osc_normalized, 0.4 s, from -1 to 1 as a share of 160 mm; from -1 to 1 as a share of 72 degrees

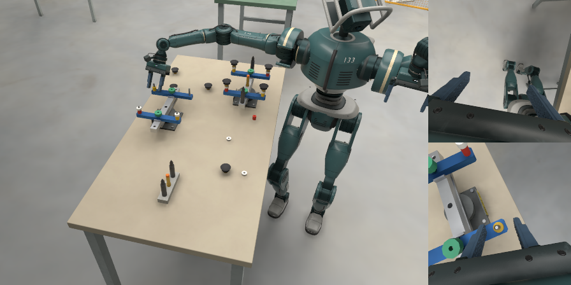R 370 -761 116, 50 2 -86, 6 -100 1, 53. L 289 300 344, 0 0 -100, 0 -100 0, 110. Base. Camera 1501 198 1065, -65 -36 -67, -49 87 1

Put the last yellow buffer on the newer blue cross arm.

[0.006, 0.009, 0.024, 0.000, 0.000, 0.000, -0.25, 0.000, 0.000, 0.000, 0.000, 0.000, 0.000, -1.00, 0.000, 0.000, 0.000]
